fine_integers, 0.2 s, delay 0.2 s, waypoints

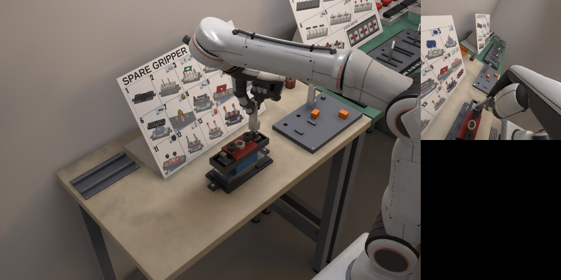R 508 9 194, 2 -3 -100, -3 -100 3, 0, tips 21 55 176, 23 79 178, 9 64 89, -14 61 79, -31 59 72. Base. Camera -168 690 942, 58 -46 -67, -65 -76 -4
50798,947,19399,31088,-438,259,0,2145,5485,17602,2321,7873,17798,920,6389,8922,-1416,6134,7908,-3125,5938,7238,0,0,0

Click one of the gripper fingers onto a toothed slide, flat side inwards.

50629,764,18998,31113,-411,267,0,2472,7583,16810,2678,5834,16939,915,6399,8925,-1450,6102,7893,-3037,5858,7285,26,-11,-1
